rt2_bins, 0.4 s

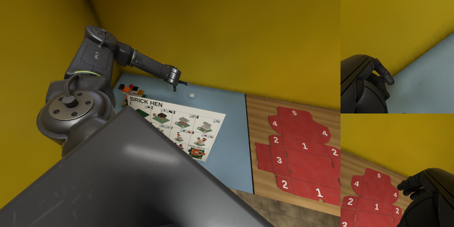R 461 -332 1290, 0 0 -100, 100 0 0, 81, tips 13 -10 103, 18 89 104, 3 90 105, -11 90 102, -24 88 86. L 514 348 941, 1 0 -100, -83 -56 -1, 29, tips 13 -11 90, 13 -68 91, 5 -37 63, -8 -34 56, -18 -32 50. Base. Head 40 61. Camera 102 43 1518, 36 31 -88, 65 -76 0

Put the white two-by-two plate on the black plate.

0 129 128 128 128 128 128 0 128 128 128 128 128 128 128 128 128 128 128 128 128 128 128 170 76 94 128 129 138 163 128 128 128 128 128 128 128 128 128 128 128 128 128 128 128 128 128 128 128 128
